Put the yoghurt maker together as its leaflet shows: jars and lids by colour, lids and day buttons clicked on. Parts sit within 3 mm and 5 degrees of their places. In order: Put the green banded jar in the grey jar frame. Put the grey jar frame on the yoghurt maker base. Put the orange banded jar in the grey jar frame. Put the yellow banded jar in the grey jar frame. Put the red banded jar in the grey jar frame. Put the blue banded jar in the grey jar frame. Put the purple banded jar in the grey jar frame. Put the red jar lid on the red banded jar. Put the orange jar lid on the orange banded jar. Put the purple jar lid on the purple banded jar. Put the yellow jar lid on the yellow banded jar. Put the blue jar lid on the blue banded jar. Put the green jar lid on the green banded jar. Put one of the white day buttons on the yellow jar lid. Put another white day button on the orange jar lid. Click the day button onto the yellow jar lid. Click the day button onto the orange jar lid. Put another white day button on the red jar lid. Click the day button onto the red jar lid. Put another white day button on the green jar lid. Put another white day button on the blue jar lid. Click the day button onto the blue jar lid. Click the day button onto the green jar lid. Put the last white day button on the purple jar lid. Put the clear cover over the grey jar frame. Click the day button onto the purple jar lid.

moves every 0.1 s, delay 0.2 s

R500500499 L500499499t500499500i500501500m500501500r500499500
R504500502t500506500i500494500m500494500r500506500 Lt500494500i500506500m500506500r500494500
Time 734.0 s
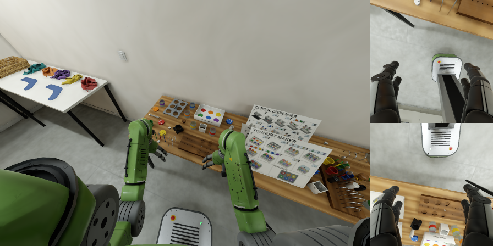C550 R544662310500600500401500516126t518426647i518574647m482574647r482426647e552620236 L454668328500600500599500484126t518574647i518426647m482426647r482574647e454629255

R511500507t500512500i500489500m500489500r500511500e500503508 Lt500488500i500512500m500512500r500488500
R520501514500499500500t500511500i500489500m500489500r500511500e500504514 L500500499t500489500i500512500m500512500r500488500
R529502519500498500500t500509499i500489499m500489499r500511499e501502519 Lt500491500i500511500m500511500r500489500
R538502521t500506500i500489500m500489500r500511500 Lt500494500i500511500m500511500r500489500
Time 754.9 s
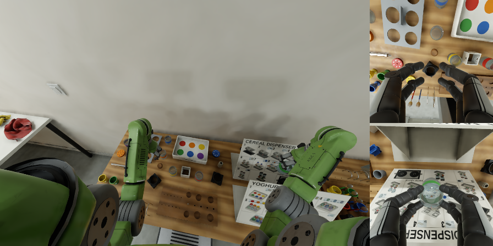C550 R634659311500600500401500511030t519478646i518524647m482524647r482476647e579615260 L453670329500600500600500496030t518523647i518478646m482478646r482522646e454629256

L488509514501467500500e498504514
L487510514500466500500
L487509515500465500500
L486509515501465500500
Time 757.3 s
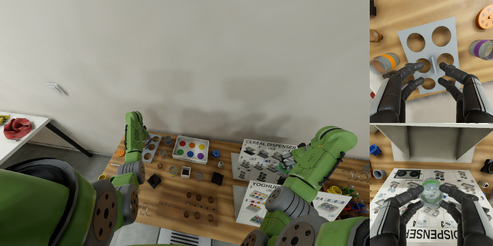C550 R635658310500600500401500511030t519478646i518524647m482524647r482476647e579614259 L428694366500600499411500545030t518523647i518478646m482477646r482522646e445636291

L496510505500481500500
L497507504500486500500
hold
hold
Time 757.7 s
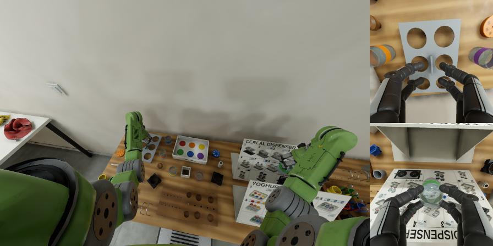C550 R635658310500600500401500511030t519478646i518524647m482524647r482476647e579614260 L427698368500600499403500525030t518523647i518478646m482477646r482522646e444635293

hold
hold
hold
hold
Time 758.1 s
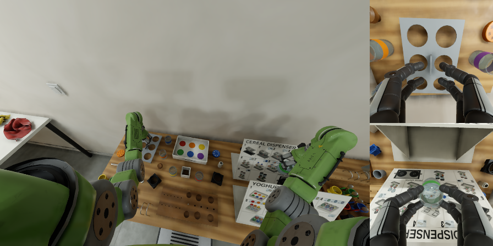C550 R635658310500600500401500511030t519478646i518524647m482524647r482476647e579614259 L427698368500600499403500523030t518523647i518478646m482477646r482522646e444635293

Rt500510497 L500505500501500500500
L500512500
L500518500
L500520499
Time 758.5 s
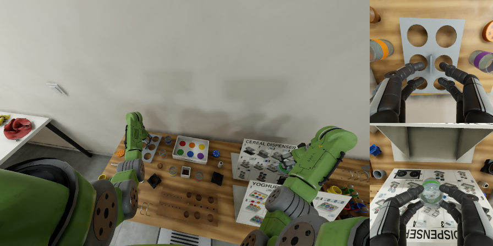C550 R635658310500600500401500511030t519478646i518524647m482524647r482476647e579614259 L427699368500600500403500523030t518523647i518478646m482477646r482522646e444636293

L500519499
L500516499
L500512499
L499507499
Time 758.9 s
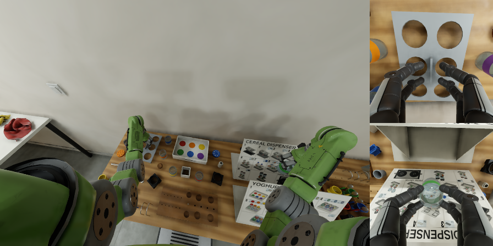C550 R635658310500600500401500511030t519478646i518524647m482524647r482476647e579614259 L427708369500600500403500523030t518523647i518478646m482477646r482522646e444636294

hold
hold
L500499499
hold
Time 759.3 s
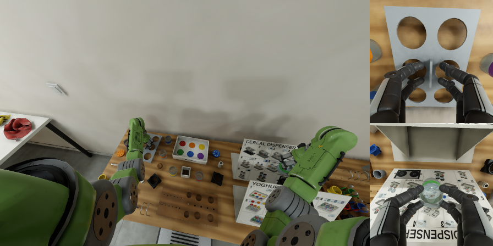C550 R635658310500600500401500511030t519478646i518524647m482524647r482476647e579614259 L427710368500600500403500523030t518523647i518478646m482477646r482522646e444636294

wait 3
Lt500494499i500504500m500504500r500496500
Lt500494499
Lt500495500i500504500m500504500r500496500
Lt500496500i500504500m500504500r500496500
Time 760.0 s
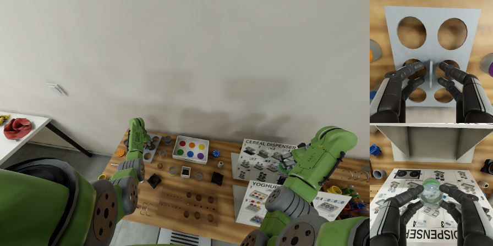C550 R635658310500600500401500511030t519478646i518524647m482524647r482476647e579614259 L427710368500600500403500523023t518519646i518480646m482480646r482520646e444636294

Lt500496500i500504500m500504500r500496500
Lt500496500i500504500m500504500r500496500
Lt500496500i500504500m500504500r500496500
Lt500496500i500504500m500504500r500496500
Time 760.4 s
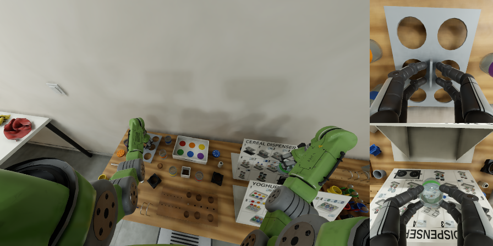C550 R635658310500600500401500511030t519478646i518524647m482524647r482476647e579614259 L427710368500600500403500523014t518514646i518484646m482484646r482516646e444636294

Lt500496500i500504500m500504500r500496500
Lt500496500i500504500m500504500r500496500
Lt500496500i500504500m500504500r500496500
Lt500496500i500504500m500504500r500496500
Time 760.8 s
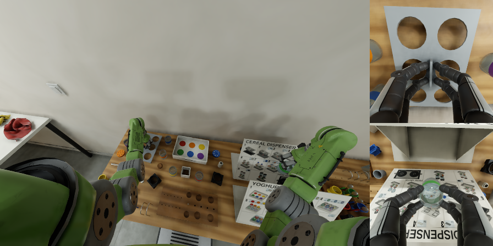C550 R635658310500600500401500511030t519478646i518524647m482524647r482476647e579614259 L427710368500600500403500523006t518510646i518488646m482488646r482512646e444636294

Lt500501500i500499500m500499500r500496500
Li500499500m500499500r500495500
L500495499t500498499i500502499m500502499r500499499
L500490499t500492497i500511496m500511496r500492496
L500481499t500487495i500518492m500518492r500485492
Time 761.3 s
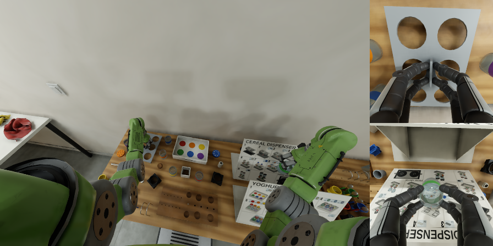C550 R635658310500600500401500511030t519478646i518524647m482524647r482476647e579614260 L427710369500600500403500523005t518509647i518489647m482488647r482508647e444636294

L500474499t500486493i500521490m500521490r500481490
L501466499500502500500
L503460498500505500500m500519491
L507456497500511500500
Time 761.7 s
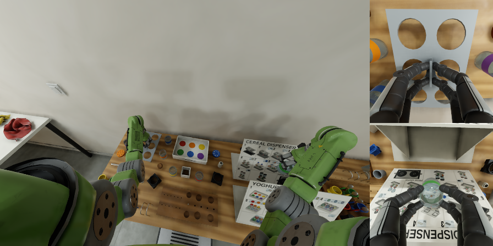C550 R635658310500600500401500511030t519478646i518524647m482524647r482476647e579614259 L427702368500600501403500523000t518506646i518491646m482491646r482507646e444636292

L512456495499516500500
L520460493499518500500
L528465490499519500500
L535471488499519499500
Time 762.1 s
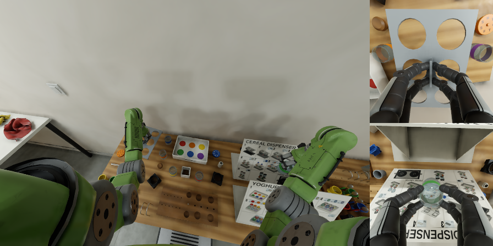C550 R635658310500600500401500511030t519478646i518524647m482524647r482476647e579614259 L430687367500600501407499536000t518506646i518491646m482491646r482507646e445635292

L539477487499519499500
L541482487499519500500
L543486488499519500500
L545490490499519500500
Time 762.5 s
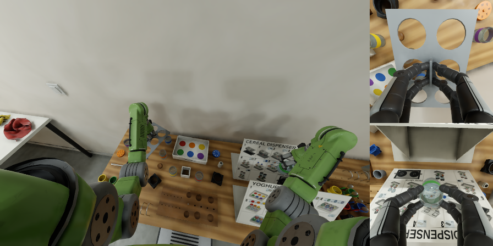C550 R635658310500600500401500511030t519478646i518524647m482524647r482476647e579614260 L446674363500600501422500562000t518506646i518491646m482491646r482507646e452632287

L545494493500519499500
L546498496500519499500
L546501499500519499500
L546503501499519500500
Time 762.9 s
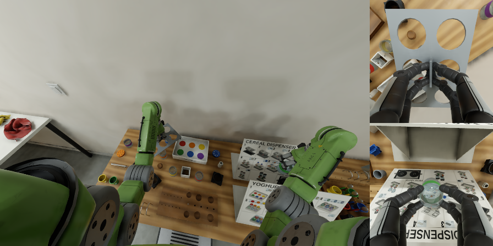C550 R635658310500600500401500511030t519478646i518524647m482524647r482476647e579614260 L464670359500600501441499581000t518506646i518491646m482491646r482507646e458631286

L545504502500519500500
L545503503500519499500
L545503503500519499500
L545502503500519499500
